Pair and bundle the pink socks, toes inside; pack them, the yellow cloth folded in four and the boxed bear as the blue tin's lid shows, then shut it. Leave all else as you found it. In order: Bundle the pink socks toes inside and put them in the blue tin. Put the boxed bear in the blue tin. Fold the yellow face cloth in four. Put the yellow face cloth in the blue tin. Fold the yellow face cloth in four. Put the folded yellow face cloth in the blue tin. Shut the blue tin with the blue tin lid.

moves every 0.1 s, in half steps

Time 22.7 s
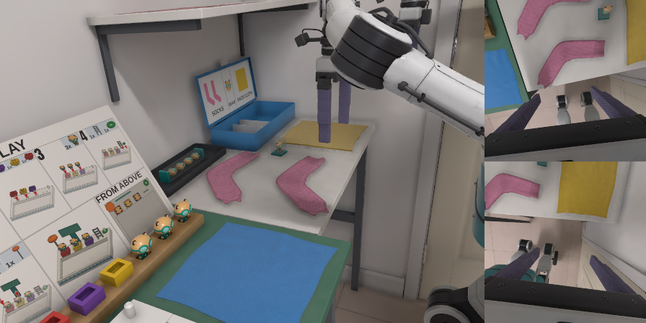C524 R611557514500600500551500586128e684504521 L547575455500600500551500586128e541520381

hold
R500494500 L500494500
R500482500e500482500 L500482500e500482500
R500464500e500464500 L500464500e500464500
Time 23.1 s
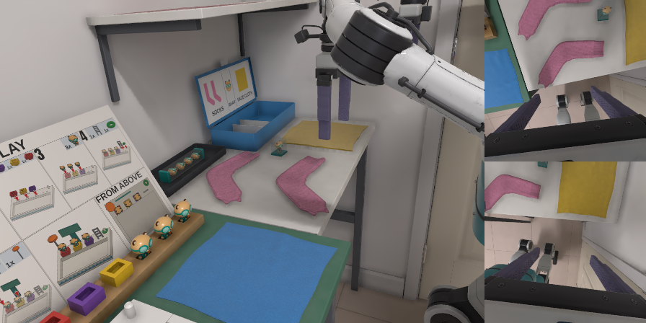C524 R611554514500600500551500586128e684503521 L547571455500600500551500586128e541518381

R500454500e500456498 L500452500e500456500
R500452500e500456498 L500452500e502456501
R500454500e500458498 L500454500e502456501
R500458500e500460500 L500460500e500460500
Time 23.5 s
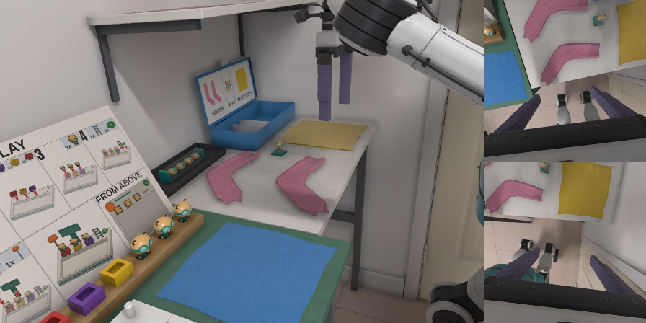C524 R611544514500600500551500586128e684493521 L547561455500600500551500586128e541508381

R500468500e500462502 L500468500e498464500
R500484500e501474504 L500484500e496474499
hold
hold
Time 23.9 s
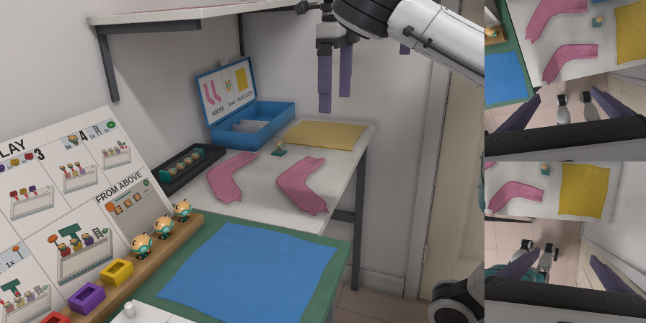C524 R611541514500600500551500586128e684487521 L547558455500600500551500586128e541503381

hold
hold
L507508496500484500493
L515520494501468498485
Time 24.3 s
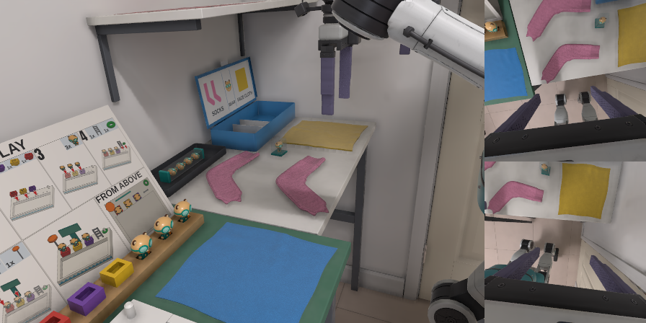C524 R611541514500600500551500586128e684487521 L548559455500600500544500590128e541503381

L517524492501464498500
L517524492500464498484
L517524492500462498500
L517524492501462498492
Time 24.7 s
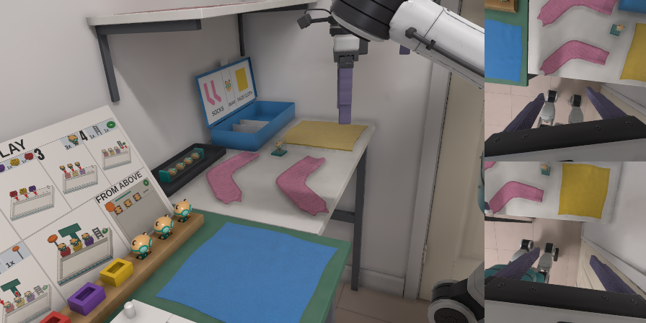C524 R611541514500600500551500586128e684487521 L552565453502600501517499599098e540503379

L517524492501464498500
L517524492501464498493e501492487
L517524492501462498500
L517524492501462498492
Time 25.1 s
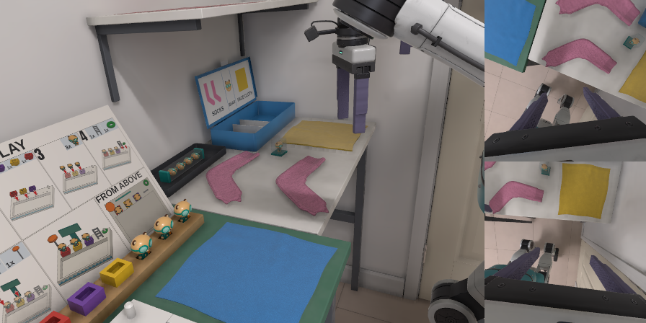C524 R611541514500600500551500586128e684487521 L556570451503600503488498599084e540502376

L517524492500464498500
L517524492500464498493
L517524492501464498500
L517524492501464498492
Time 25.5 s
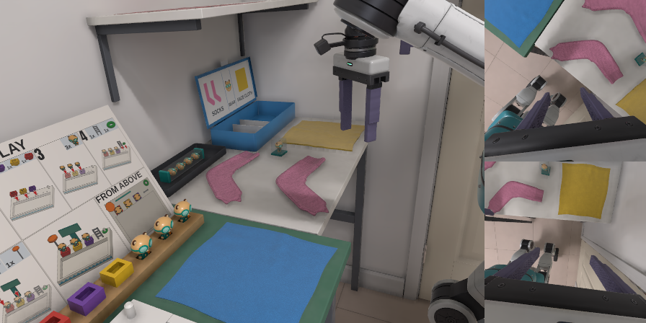C524 R611541514500600500551500586128e684487521 L559576449503600504461498592069e540502374

L517524492501462498500
L517524492501462498493e506490492
L517524492501464498500
L517524492500464498493
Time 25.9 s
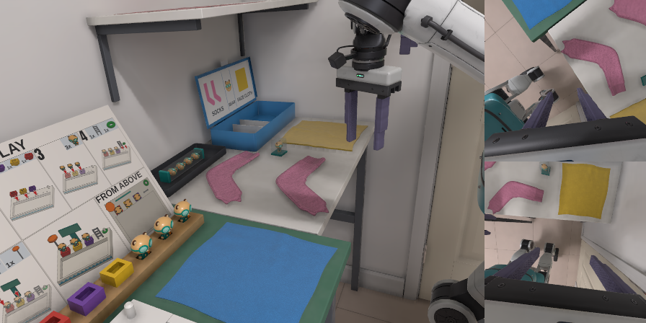C524 R611541514500600500551500586128e684487521 L563581448503600506437498577054e541500373

L515524493500464498500
L517524492501464498492
L517524492501462498500
L517524492501462498493
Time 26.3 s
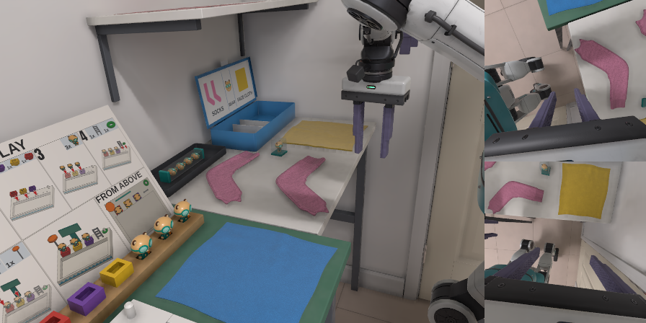C524 R611541514500600500551500586128e684487521 L567587446503600507417499556039e542499372

L517524492501464498500
L517524492500464498493e509486504
L517522492500464498500e512484507
L515522493501466498500
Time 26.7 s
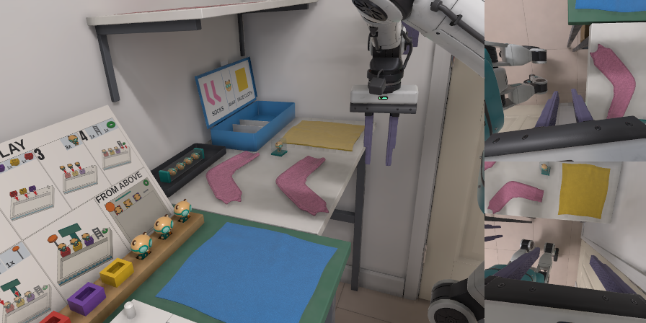C524 R611541514500600500551500586128e684487521 L570592444502600508405500531032e543497374

L509514494502478500500
hold
hold
hold
B500500504
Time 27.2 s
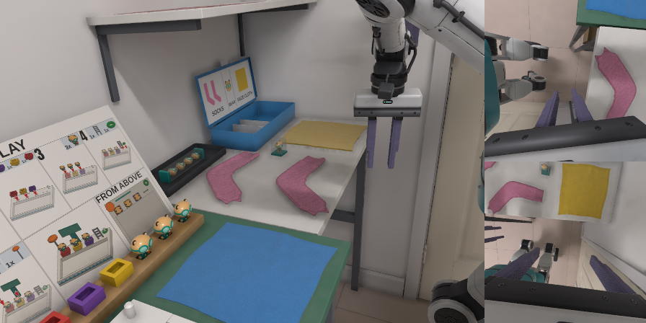C524 R611541514500600500551500586128e684487521 L571593444502600509403500525032e544496374

B500500514
B500500529
B500500544
R498500499 B500500556
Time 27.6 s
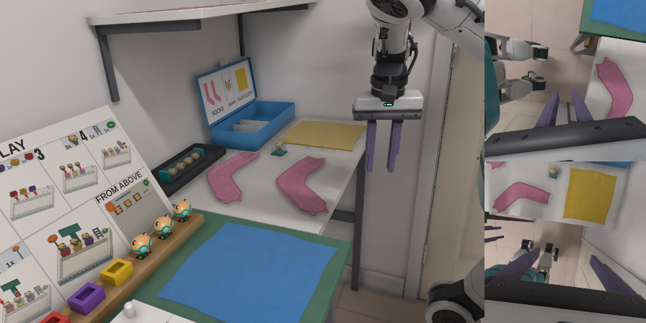C524 R602541511500600500544500590128e675487524 L568593437501600509402500517032e547496365

L498500499 B500500564
B500500569
B500500570
B500500566
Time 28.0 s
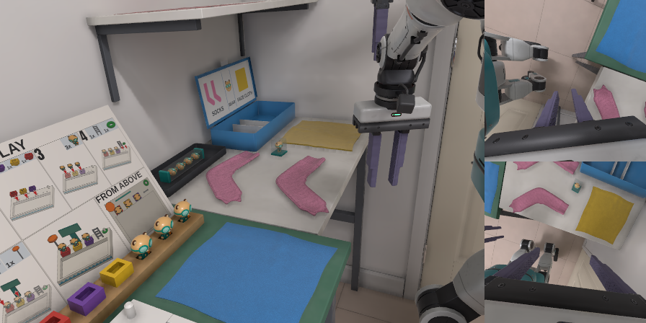C524 R583541499500600500525500597128e651487527 L564593420499600509400500497032e559496345

B500500559
B500500548
B500500535
L500500502 B500500521
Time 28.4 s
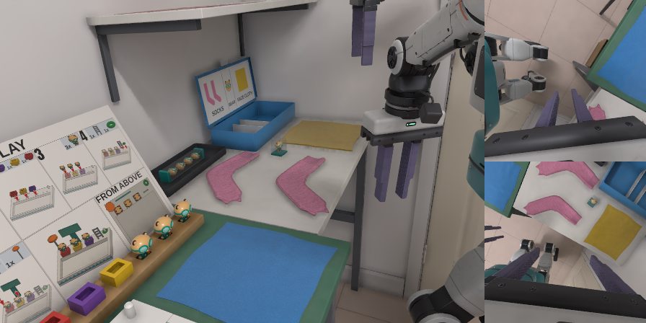C524 R570541488500600500510500600128e633487526 L564593407498600509402500482032e570496333

R500500502 B502500507
L500500502 B512500500
R500500502 B528500499
B542500501
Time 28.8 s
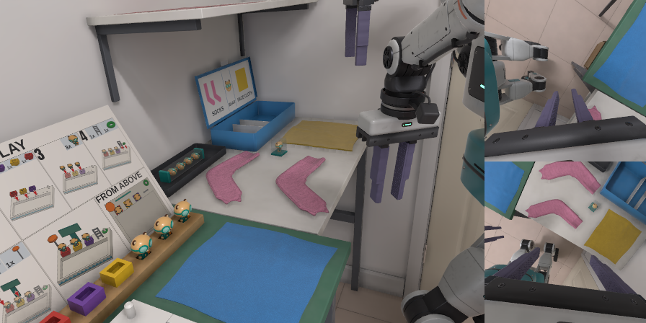C524 R564540488499600500509500600128e626487526 L559593407497600509402499480032e565496332

B551500501
B554500501
B551500501
B542500501
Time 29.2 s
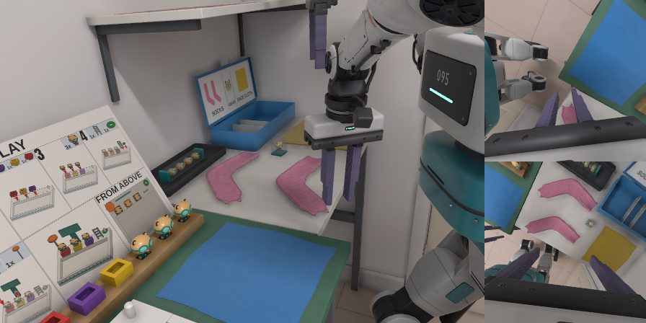C524 R540541490500600500508500600128e603487528 L536593409498600509402500480032e543496334

B529500501
B513500500
B502500493
B498500480
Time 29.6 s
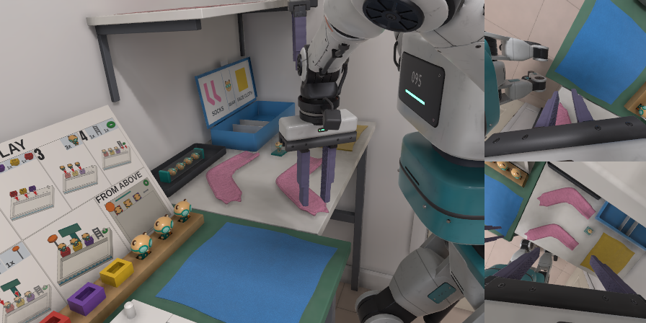C524 R533541491500600500509500600128e596487529 L528593410498600509402500481032e534496335

B499500463
R499502502 L499500502 B500500449
B501500439
R502500501 L502500501 B501500434
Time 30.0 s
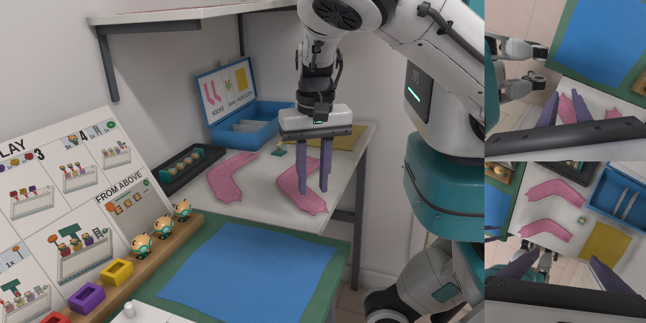C524 R545541501500600500523500597128e613488530 L528593422499600509400500495032e524496347

B500500433
B500500438
L500500500 B500500446
B500500459
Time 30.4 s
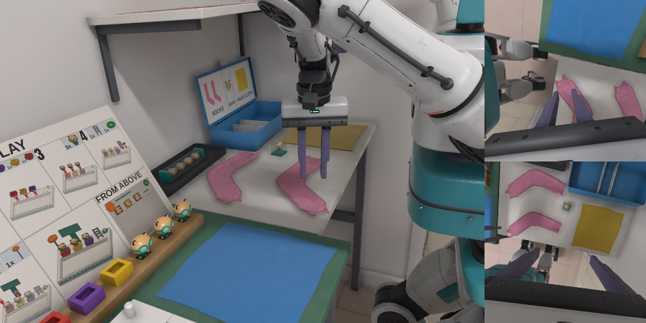C524 R564541512500600500541500591128e636488528 L532593438501600509401500514032e513496365

B500500474
hold
R498500499 L500500498
hold
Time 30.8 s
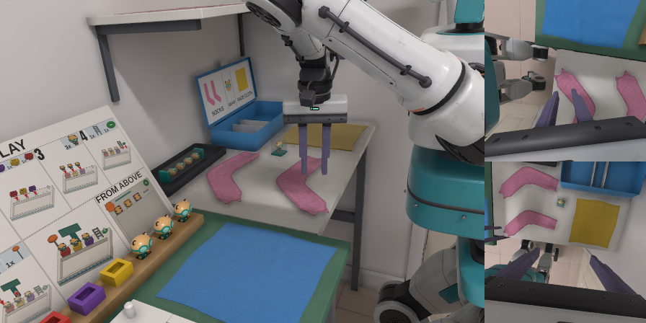C524 R568541514500600500545500589128e641488527 L533593441501600509402500519032e511496370

hold
hold
hold
R501500504500502500500
R504500509500506502500
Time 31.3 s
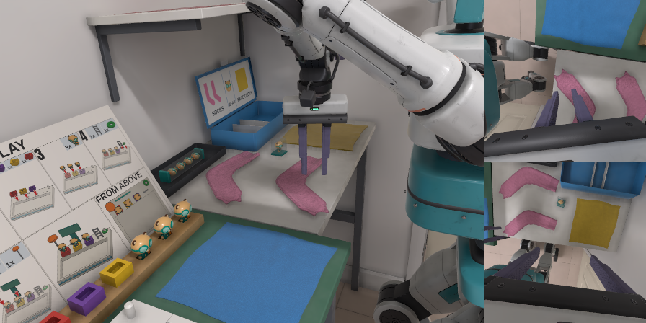C524 R568541515500600500546500589128e641488527 L533593441501600509402500519032e511496370

R508500519499514504500
R515502527497520505500
R519506537497526505500e532518507
R522508542496530507500e540522505
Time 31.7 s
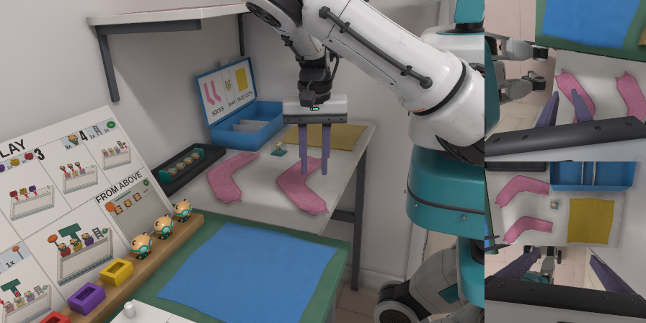C524 R571541520496600499558503581128e646491528 L533593441501600509402500519032e511496370

R527512545494534508500e545530510
R530518549492540508500e546538514
R530526551489542507500e547546516
R529534547487544507500e545554516
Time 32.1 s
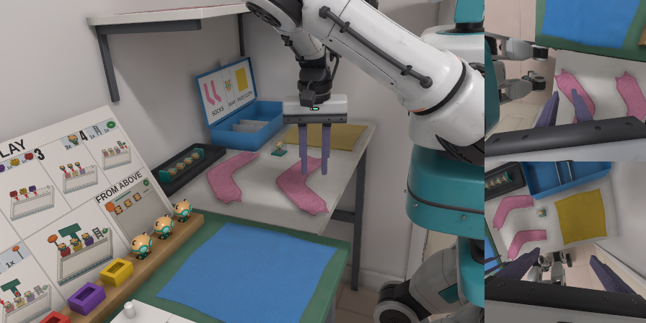C524 R577545531489599494579513560128e656500531 L533593441501600509402500519032e511496370

R528542543485546506500e541564519
R523550536481544504500e536570521
R515560527478542503500e527574520
R504568518478540501500e518580523
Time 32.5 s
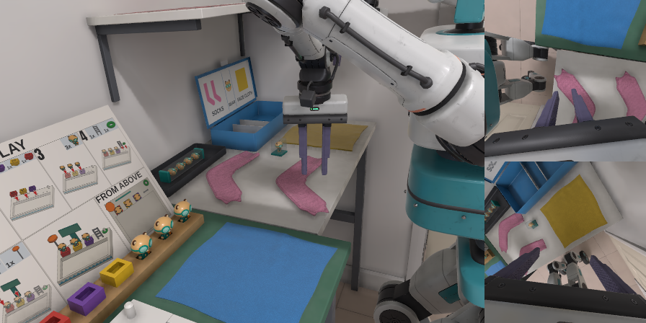C524 R582556539481597484593523528128e664516536 L533593441501600509402500519032e511496370

R493570504477536499500e504584526
R482572492476532495500e490582527
R470574478476528493500e476582528
R459570466478522493500e464576529
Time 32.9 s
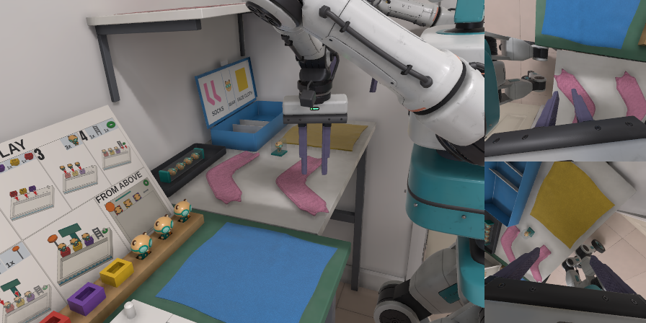C524 R578572537477593471597524499128e663534542 L533593441501600509402500519032e511496370

R449564456481516490500e449574528
R443558449485514489500e436564527
R439548442491510488500e431548522
R441540438495506487500e420536518
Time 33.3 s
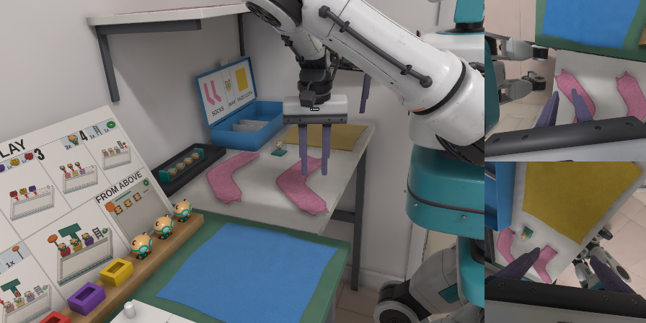C524 R566585526481591463598514486128e649548547 L533593441501600509402500519032e511496370

R442534435499504486500e417524515
R446530436503504487500e418512511
R452522441510502490500e424500507
R459518446512500491500e425490503
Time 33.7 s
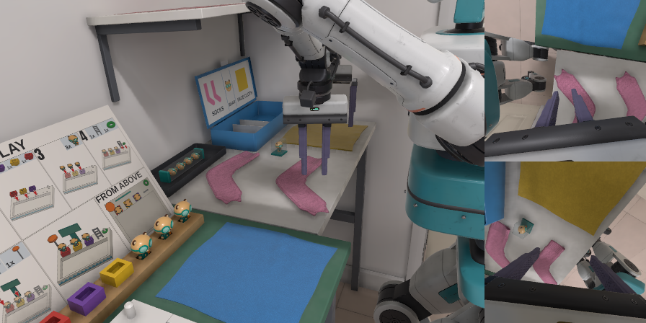C524 R554592513490594466599504484128e630551550 L533593441501600509402500519032e511496370

R464514451514500491500e428484500
R468512460517502492500e434482497
R474510467517502494500e446476496
R480508474516502496500e454474494
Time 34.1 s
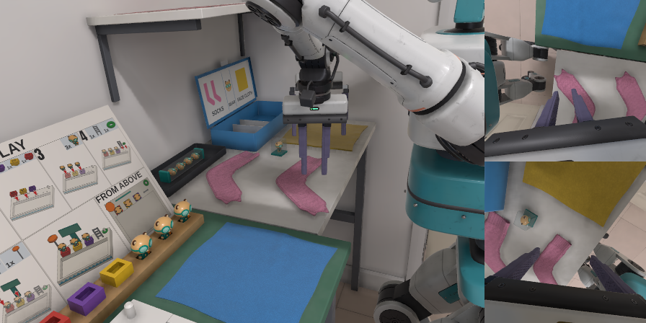C524 R547594503497597478599500483128e615547549 L533593441501600509402500519032e511496370

R483506479516500498500e462476494
R486504485514500499500e463478492
R490504490512502499500e472482494
R493502496508502498500e480488494
